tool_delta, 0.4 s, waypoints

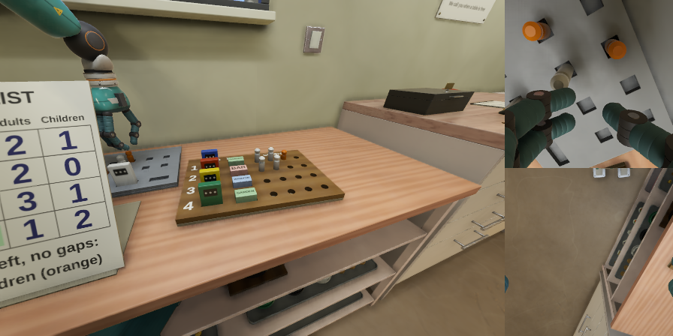R 284 -234 -82, 0 100 0, -70 0 72, 126, tips 0 -75 146, 12 74 147, -12 74 147. L -362 183 458, 0 100 0, 22 0 97, 21, tips 0 20 145, 12 -19 147, -12 -18 147. Base. Head 46 31. Camera 1060, 0 51 86, 100 0 0

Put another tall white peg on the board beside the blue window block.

R500500500 L637474514500500498501t500500500i500500500m500500500 B500500500
